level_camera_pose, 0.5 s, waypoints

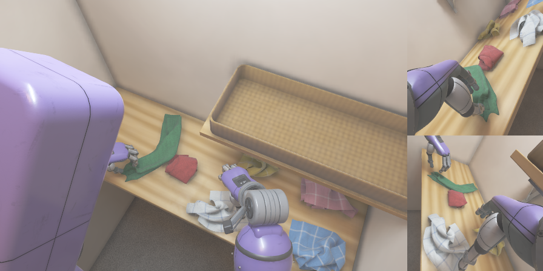R 37 785 258, 0 100 0, -40 0 92, 96, tips 15 -12 123, 21 106 124, 4 107 125, -13 107 122. L -292 887 391, 9 99 5, -86 10 -50, 31, tips 15 -23 125, 21 -69 125, 4 -70 125, -12 -70 122. Base. Camera 1748, -4 87 49, 100 5 0
R509696315500600500460500592096t500500500i500500500m500500500r500500500 L427722348509599505414510450031t500500500i500500500m500500500r500500500 B500500500

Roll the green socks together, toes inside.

L428733350509599505413510452031t500500499m500501500
